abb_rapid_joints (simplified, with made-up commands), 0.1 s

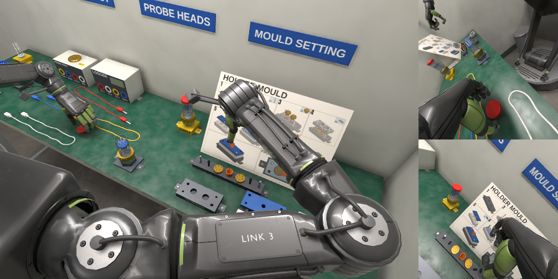R joints 101 73 -95 121 68 -68 51, 466 -290 225, 0 0 -100, 100 5 0, 28, tips 16 17 106, 16 76 108, 6 44 74, -10 41 66, -21 39 59. L joints 82 49 -107 61 136 -71 -103, 495 314 34, 0 0 -100, 17 98 0, 58, tips 15 -10 124, 21 -84 125, 4 -83 125, -13 -84 121, -28 -85 110. Torso joints 423. Camera -38 -373 738, 65 20 -73, 31 -95 2
T_ROB_R: MoveAbsJ [101.2,72.7,-94.7,121.2,68.1,-68.2,50.7], v10, fine, tool0;
T_ROB_R: g_MoveTo 27.6;
T_ROB_R: Set_thumb [16.0,17.4,106.4];
T_ROB_R: Set_index [16.2,76.4,107.6];
T_ROB_R: Set_middle [6.3,43.7,73.9];
T_ROB_R: Set_ring [-10.1,40.6,66.3];
T_ROB_R: Set_little [-21.2,39.4,59.3];
T_ROB_L: MoveAbsJ [81.6,49.5,-106.8,61.4,135.8,-71.1,-103.1], v10, fine, tool0;
T_ROB_L: g_MoveTo 58.2;
T_ROB_L: Set_thumb [15.2,-10.3,124.3];
T_ROB_L: Set_index [20.6,-83.6,125.2];
T_ROB_L: Set_middle [4.2,-83.4,125.3];
T_ROB_L: Set_ring [-12.6,-84.3,121.5];
T_ROB_L: Set_little [-27.8,-85.4,109.6];
Set_torso [422.5];

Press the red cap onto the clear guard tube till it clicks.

T_ROB_R: g_MoveTo 27.8;
T_ROB_R: Set_index [16.3,76.8,107.6];
T_ROB_R: Set_middle [6.3,43.7,74.0];
T_ROB_R: Set_ring [-10.2,40.6,65.8];
T_ROB_R: Set_little [-21.4,39.8,59.0];
T_ROB_L: MoveAbsJ [80.2,48.6,-106.6,60.3,135.5,-70.6,-103.5], v80, fine, tool0;
T_ROB_L: g_MoveTo 44.6;
T_ROB_L: Set_thumb [15.2,-19.3,124.3];
T_ROB_L: Set_index [20.6,-74.6,125.2];
T_ROB_L: Set_middle [4.2,-74.5,125.3];
T_ROB_L: Set_ring [-12.6,-75.3,121.4];
T_ROB_L: Set_little [-27.8,-77.4,109.6];
